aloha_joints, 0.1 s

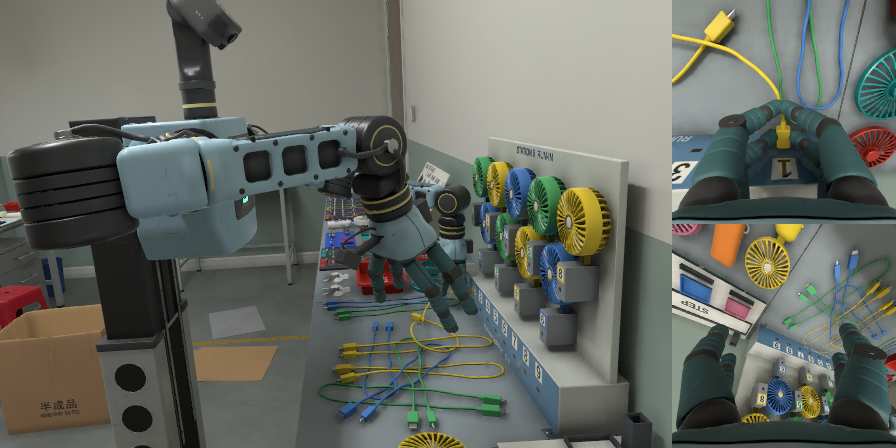R joints 69 98 -64 131 96 -73 -91, 391 -326 1039, 28 19 -94, -56 83 0, 112, tips 19 -66 131, 19 66 131, -19 66 131, -19 -66 131. L joints 63 33 -73 69 68 -86 -57, 546 223 846, -3 4 -100, 2 100 4, 0, tips 18 2 131, 19 -7 132, -19 -13 130, -19 12 131. Torso joints 728. Base. Camera 294 -963 1288, -1 98 -22, 100 0 -7
[1.095, 0.575, -1.276, 1.205, 1.184, -1.501, -0.999, 0.00, 0.018, 0.002, 0.131, 0.019, -0.007, 0.132, -0.019, -0.013, 0.130, -0.019, 0.012, 0.131, 1.201, 1.713, -1.112, 2.283, 1.676, -1.267, -1.585, 1.00, 0.019, -0.066, 0.131, 0.019, 0.066, 0.131, -0.019, 0.066, 0.131, -0.019, -0.066, 0.131, 0.728, 0.000, 0.000, 0.000]

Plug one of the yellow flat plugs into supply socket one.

[1.105, 0.548, -1.276, 1.154, 1.180, -1.491, -1.021, 0.00, 0.018, -0.031, 0.104, 0.019, 0.039, 0.088, -0.019, 0.032, 0.093, -0.019, -0.033, 0.092, 1.200, 1.704, -1.112, 2.276, 1.673, -1.270, -1.585, 1.00, 0.019, -0.066, 0.131, 0.019, 0.066, 0.131, -0.019, 0.066, 0.131, -0.019, -0.066, 0.131, 0.728, 0.000, 0.000, 0.000]
